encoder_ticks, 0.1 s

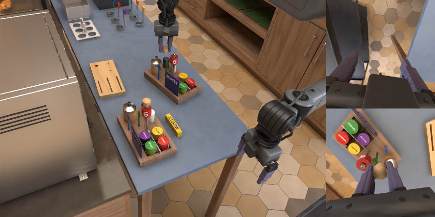R joints 71 72 -111 126 -60 -27 -118, 275 -330 201, 1 0 -100, 97 -23 1, 28. L joints -29 -5 10 129 4 -99 -15, 255 298 179, 0 0 -100, 0 -100 0, 94. Torso joints 629. Base. Camera 698 591 851, -30 -64 -71, -92 38 5
2861,2866,784,3486,1364,1741,702,28,1715,1987,2167,3512,2089,921,1874,94,629,0,0,2048

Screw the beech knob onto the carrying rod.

2847,2898,770,3555,1365,1700,572,0,1715,1988,2166,3512,2089,921,1876,94,629,0,0,2048
